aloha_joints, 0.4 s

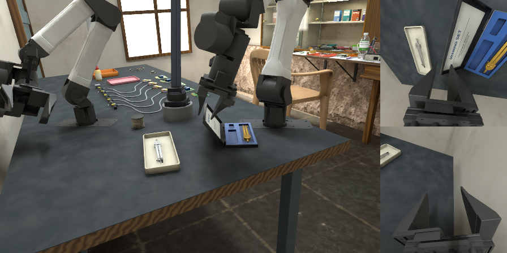R joints -46 -34 158 34 30 85, 286 -288 122, 75 48 -46, 66 -61 44, 75. L joints 34 -21 134 50 76 43, 198 123 83, 11 -37 -92, -9 92 -38, 30. Camera 815 213 298, -91 -20 -37, -18 98 -7
[0.591, -0.372, 2.332, 0.874, 1.326, 0.744, 0.40, -0.795, -0.589, 2.765, 0.585, 0.516, 1.485, 1.00]

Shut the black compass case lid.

[0.746, -0.195, 2.163, 1.036, 1.543, 0.856, 0.40, -0.795, -0.589, 2.765, 0.585, 0.516, 1.485, 1.00]
